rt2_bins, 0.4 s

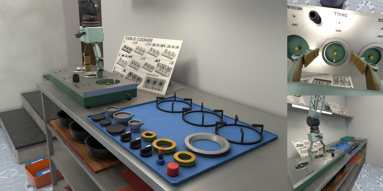R 779 123 98, 0 0 -100, 3 100 0, 140. Base. Camera 191 -1209 427, 54 79 -30, 83 -56 0

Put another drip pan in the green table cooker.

0 128 128 128 128 128 128 32 128 128 128
